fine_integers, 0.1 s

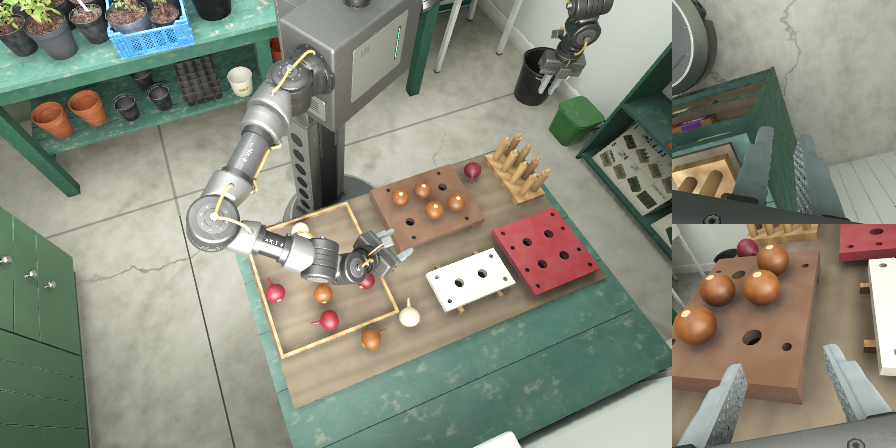R 457 -284 118, 14 87 -48, 99 -16 0, 62. L 484 420 168, 0 0 -100, 83 56 0, 19. Base. Camera 645 -736 1068, -32 35 -88, 74 67 0
45703,-28365,11828,-17127,-14610,-10099,6157,48432,42026,16821,14767,27694,-29,1860,0,0,0

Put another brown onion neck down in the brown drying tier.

46581,-33700,11672,-17684,-14860,-9689,6157,48432,42020,16816,14768,27694,-27,1860,-5,0,5
